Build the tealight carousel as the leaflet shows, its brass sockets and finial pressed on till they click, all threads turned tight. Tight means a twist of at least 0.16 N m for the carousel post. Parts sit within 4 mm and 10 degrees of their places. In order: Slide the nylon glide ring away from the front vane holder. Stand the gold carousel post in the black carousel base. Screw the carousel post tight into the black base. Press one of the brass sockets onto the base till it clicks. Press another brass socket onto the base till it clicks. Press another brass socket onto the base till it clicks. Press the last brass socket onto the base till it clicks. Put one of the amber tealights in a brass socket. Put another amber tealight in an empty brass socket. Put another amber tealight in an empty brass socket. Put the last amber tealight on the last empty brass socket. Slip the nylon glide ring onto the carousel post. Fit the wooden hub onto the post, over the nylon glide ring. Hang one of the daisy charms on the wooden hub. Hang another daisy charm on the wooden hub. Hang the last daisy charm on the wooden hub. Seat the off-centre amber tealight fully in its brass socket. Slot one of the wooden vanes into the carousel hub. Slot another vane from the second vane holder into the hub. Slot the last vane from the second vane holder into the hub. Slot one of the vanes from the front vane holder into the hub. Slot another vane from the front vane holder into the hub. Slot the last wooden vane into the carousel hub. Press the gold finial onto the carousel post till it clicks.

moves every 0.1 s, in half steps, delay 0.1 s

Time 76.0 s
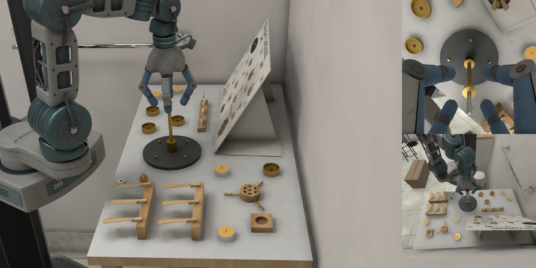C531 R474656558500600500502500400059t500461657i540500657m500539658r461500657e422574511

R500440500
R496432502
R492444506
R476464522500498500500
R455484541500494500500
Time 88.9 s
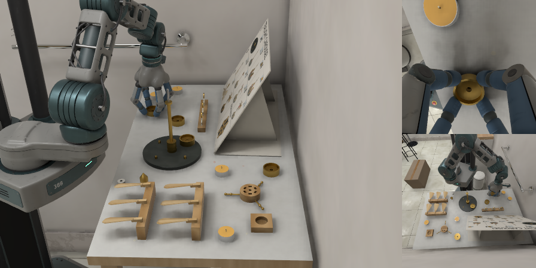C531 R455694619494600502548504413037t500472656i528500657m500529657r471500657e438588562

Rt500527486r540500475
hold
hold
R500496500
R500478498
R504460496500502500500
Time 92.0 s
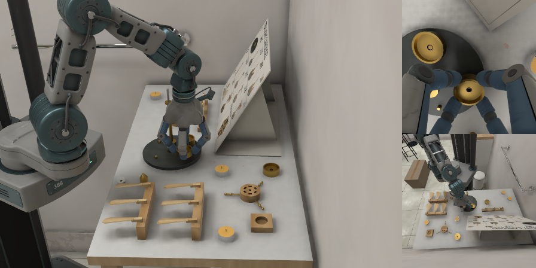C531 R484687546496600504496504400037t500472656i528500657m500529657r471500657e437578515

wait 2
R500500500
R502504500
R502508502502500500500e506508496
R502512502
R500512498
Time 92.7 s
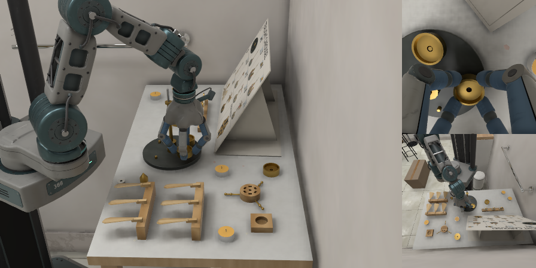C531 R484688547496600505496504400037t500472656i528500657m500529657r471500657e437579515

R500512500i459501473r540501473
R500512500t500525487i459501473r540501473
R500514500i459501473r540501473
R500516500i459501473r540501474
R500518500i459501473r540501474
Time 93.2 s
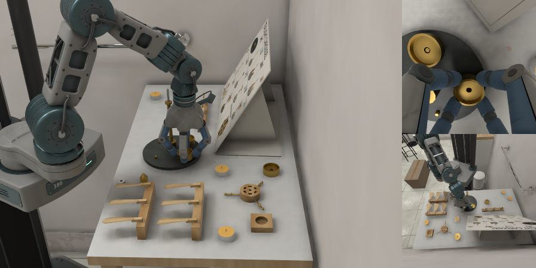C531 R484690547496600505496505400037t500472656i528500657m500528657r472500656e439580515

R500520500i459501473r540501474
R500520500i459501473r540501474
R500524500t500527485i460500474r540500475
R502500500
hold
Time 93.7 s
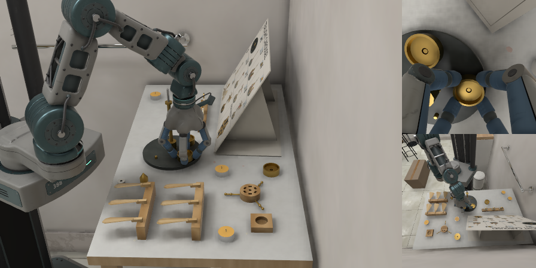C531 R484692547497600505496505400037t500472656i527500656m500528656r471500656e439580516

hold
hold
hold
hold
R500500500500500500500
hold
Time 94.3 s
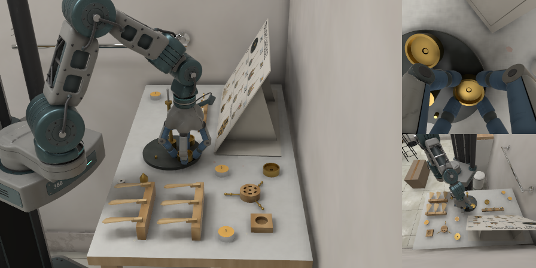C531 R484692547496600505496505400037t500472656i527500656m500528656r471500656e439580516

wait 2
Rt500521490i468500483m500468483r532500483
Rt500507497i489500495m500488495r511500495
R500502500t500499500i501500500m500501500r499500500
Rt500497500i503500500m500503500r497500500
Rt500495500i505500500m500505500r495500500
Rt500491500i509500500m500508500r492500500
Rt500492501i509500500m500508500r492500500
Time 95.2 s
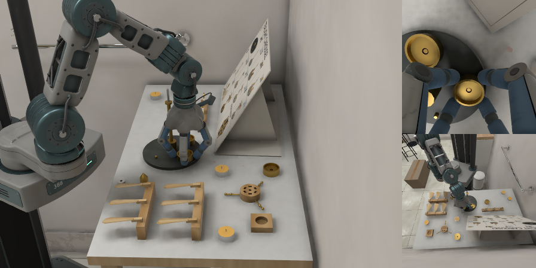C531 R484692547496600505496504400045t500468656i531500657m500532657r467500657e439580516

Rt500495501i509500501m500509501r495500501
R502496498i504500501m500503501
R508476492500498500500i501500500
R520454490500494500500i499500500m500499500
R540442505500484498500
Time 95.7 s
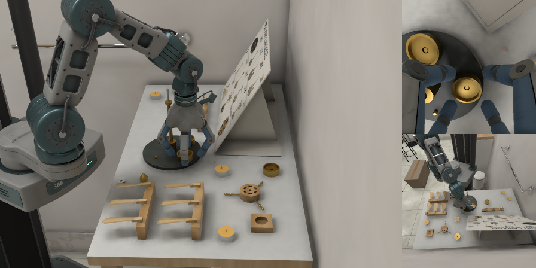C531 R485688546496600505497504400060t500461657i540500657m500540658r461500658e439580515

R557442529498476498500
R563444557496468498500
R554450579496464498500
R530460597496462498500
R504474606496460498500
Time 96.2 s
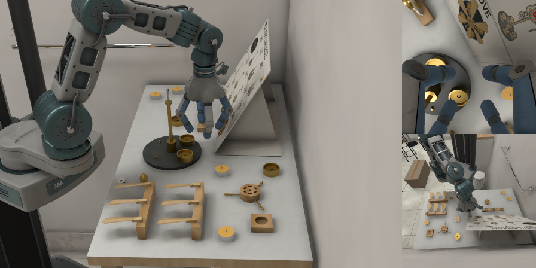C531 R499674558497600502522503403059t500461657i539500657m500539657r461500658e443580521

R476488608496460496500
R456502603496460498500
R444516597496462498500
R438528591496462498500
R434538585496462498500
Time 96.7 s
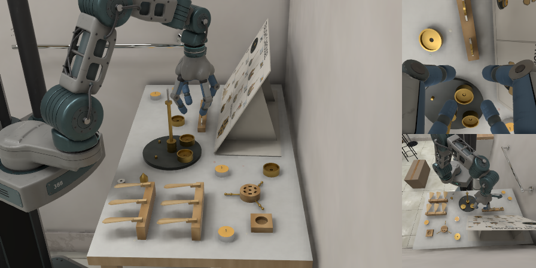C531 R490674585499600497555499417059t500461657i539500657m500539657r461500658e444582537

R436542579496464500500
R447538565496472500500
R461530547498480500500
R479516526500488500500
hold
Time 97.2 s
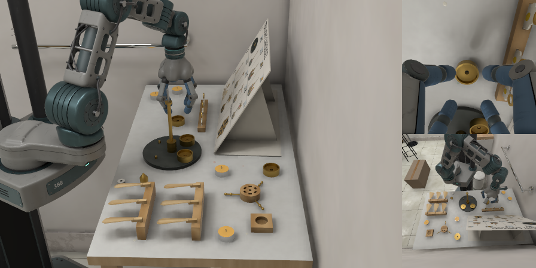C531 R476683602500600494575496434059t500461657i539500657m500539657r461500658e442585551

R500500500
hold
hold
R500526498
R498552498e510522510
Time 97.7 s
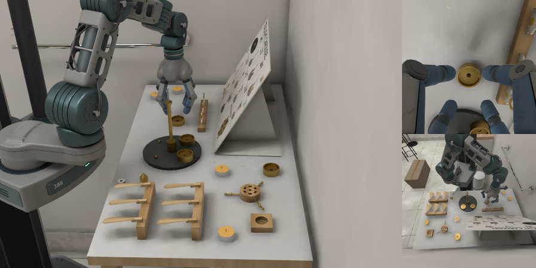C531 R476684602500600494576496435059t500461657i539500657m500539657r461500658e442585552

R498554498
R500540498
R500522500
R500508500
hold
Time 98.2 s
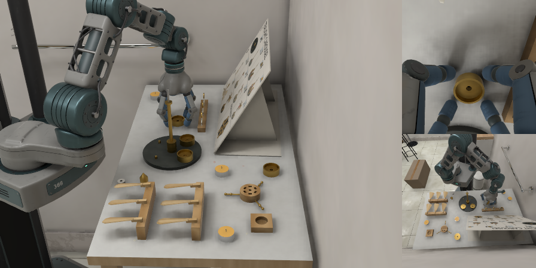C531 R476694602500600494575496435059t500461657i539500657m500539657r461500658e444589555

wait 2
Rt500505500i495500500m500495500r506500500
hold
Rr506500500
Rt500505500i495500500m500495500r506500500
Ri495500500m500495500r506500500
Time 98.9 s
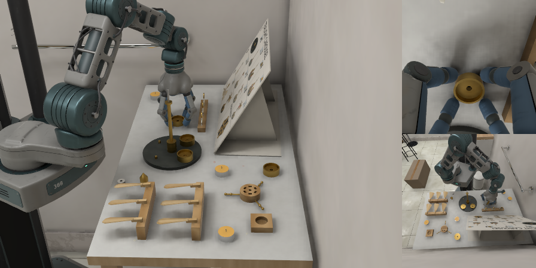C531 R476694602500600494576496435050t500466657i535500657m500535657r466500658e444589555

Rt500505500m500495500r506500500
Rt500505500i495500500m500495500r506500500
Rt500499500i501500500m500498500r501500499
Rt500510495i483500493m500484493r518500492
Rt500521490i468500483m500468483r533500482
Rt500529484i457500473m500458473r543500472
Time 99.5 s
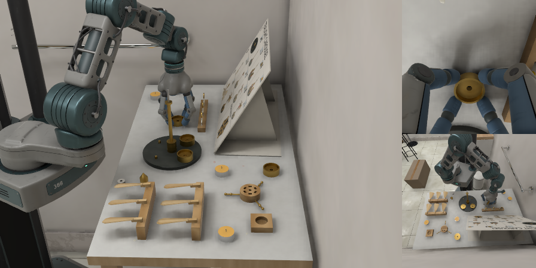C531 R476694602500600494576496435041t500469657i531500658m500530658r471500658e444589554

Rm500460474
Rr540500473
Rt500526486r540500474
Ri457500473
hold
R498484500
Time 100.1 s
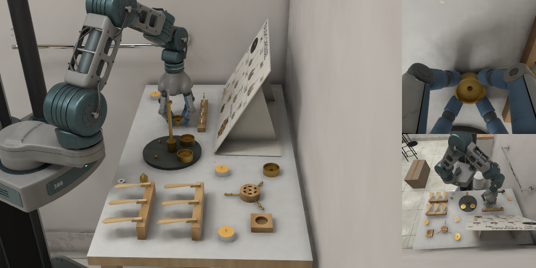C531 R476694602500600494576496435037t500472656i530500657m500528657r473500657e444589555

R498456498500496500500
R494438486500486500500
R489438468500474500500
R481452450500466500500
R475466440500462500500
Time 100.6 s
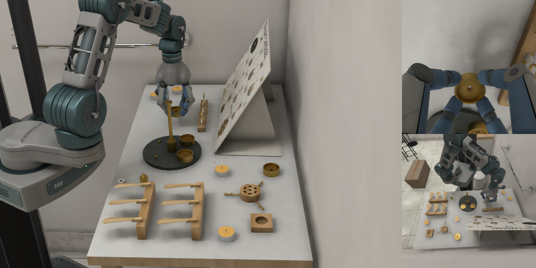C531 R475683599501600494582496442037t500472656i530500657m500528657r473500657e440584548

R471482433500462500500
R469496433498462500500
R469506431498462500500
R469510431498462500500i457500472m501460474
R471512433498466502500t500526487m501460474
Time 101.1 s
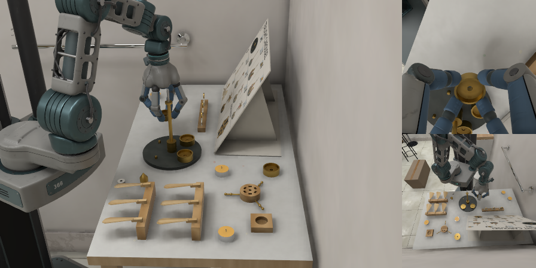C531 R468680582504600495596495474037t500472656i530500657m500528657r473500657e432578532

R477514444500472502500m501460474
R489522460500480500500m501460474
R503534472m502460474
R508532484m502460474
R506518494m502460474
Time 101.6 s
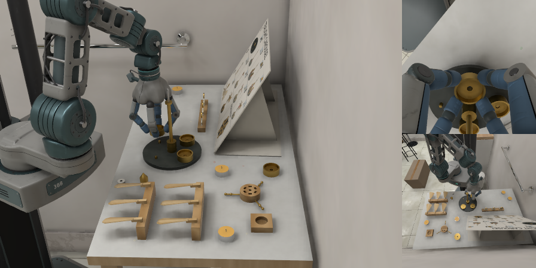C531 R463685569505600496600495496037t500472656i530500657m500528657r473500657e428576524

Rm502460474
Rm502460474
Rm502460474
R500500500m502460474
R500504498m502460474
R500508496500500502500m502460474
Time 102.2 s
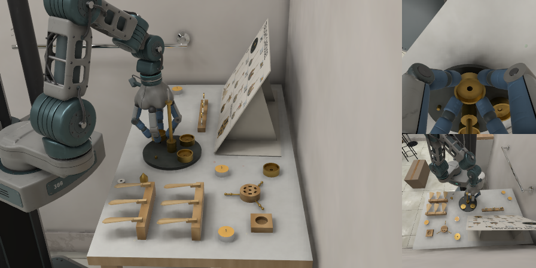C531 R464687568505600496600495496037t500472656i530500657m500528657r473500657e429577525

R502510498m502460474
R502512500m502460474
R500512500m502460474
R500512500m503460474
R500514500m503460474
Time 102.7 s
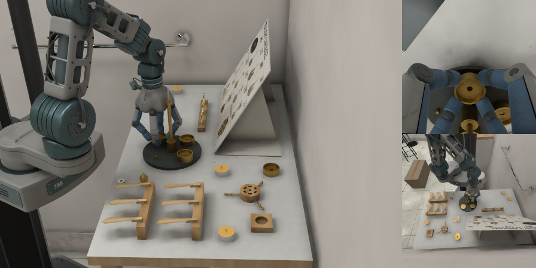C531 R464690568504600496600496496037t500472656i530500657m500528657r473500657e430578526

R500516500m503460474
R500518500m503460474
R500522500m503460474
R500520500m503460474
R500500500t500527486i459500474r541500473
